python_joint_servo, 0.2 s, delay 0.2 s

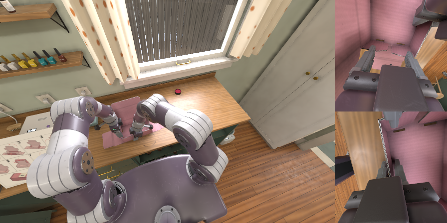R joints -31 36 55 62 46 25 -105, 404 93 24, -2 33 -94, 100 8 0, 20. L joints -1 26 50 74 0 29 -85, 461 181 76, 1 0 -100, -100 -7 -1, 78. Torso joints 807. Base. Camera 11 -22 813, 55 -18 -81, -31 -95 0
right.servo_j([-0.537, 0.637, 0.954, 1.083, 0.801, 0.431, -1.841])
right.gripper.move(0.020)
left.servo_j([-0.021, 0.458, 0.873, 1.287, -0.002, 0.512, -1.476])
left.gripper.move(0.078)
torso.move(0.807)
base.move(0.000, 0.000, 0.000)

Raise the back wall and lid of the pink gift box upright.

right.servo_j([-0.527, 0.591, 0.927, 1.139, 0.752, 0.453, -1.785])
left.servo_j([-0.021, 0.486, 0.873, 1.270, -0.001, 0.509, -1.476])
